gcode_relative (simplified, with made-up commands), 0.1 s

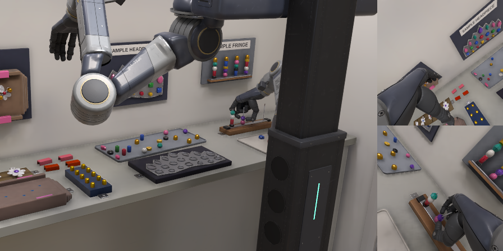R 455 -296 857, 4 2 -100, 90 44 5, 11, tips 18 28 107, 18 64 107, 7 44 64, -10 42 57, -22 41 53. L 355 402 1149, 0 0 -100, -100 0 0, 96, tips 15 12 123, 21 -106 124, 4 -106 125, -13 -107 122, -28 -104 102. Base. Camera -941 947 1434, 77 -55 -31, -57 -82 6

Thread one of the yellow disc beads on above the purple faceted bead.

T1 G91 G1 X0.0 Y0.0 Z0.0 A0.0 B0.0 C0.0 S14.2
T1 M100 (index) -1.0 0.3 0.1
T1 M100 (middle) 0.0 1.0 2.0
